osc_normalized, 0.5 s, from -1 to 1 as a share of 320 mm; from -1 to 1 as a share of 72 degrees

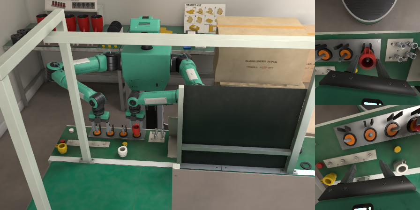R 550 -226 115, 1 -1 -100, 3 100 -1, 72. L 467 -28 78, 0 0 -100, 19 98 0, 52. Base. Camera 1988 273 1293, -82 -9 -56, -10 100 -2

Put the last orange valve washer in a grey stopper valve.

[0.000, 0.000, 0.000, 0.000, 0.000, 0.000, -0.30, 0.001, -0.001, -0.034, 0.000, 0.000, 0.000, 0.24, 0.000, 0.000, 0.000]
